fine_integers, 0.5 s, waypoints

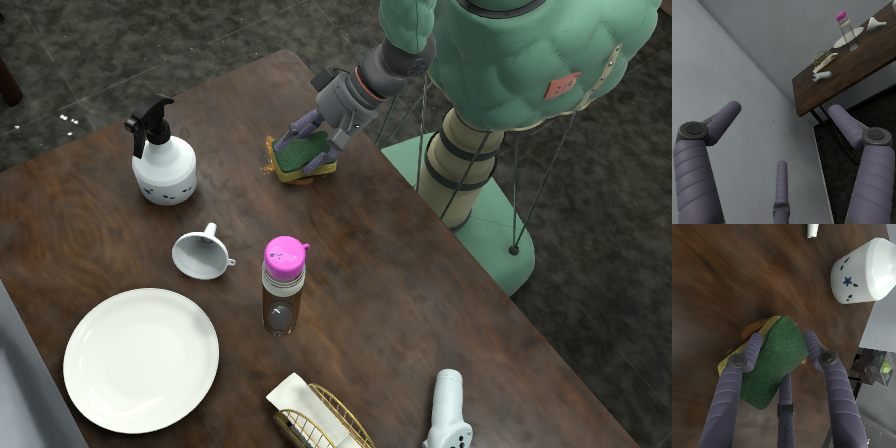R 111 -507 33, -8 -63 -77, -11 -76 64, 55. L 559 106 259, 24 -97 -7, -95 -23 -21, 102. Camera 671 -802 890, -42 30 -86, 43 90 10
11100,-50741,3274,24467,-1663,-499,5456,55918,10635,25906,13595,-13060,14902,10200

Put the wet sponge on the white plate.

7570,-52751,3142,24498,-1661,-584,5383,55917,10636,25908,13596,-13066,14909,10200
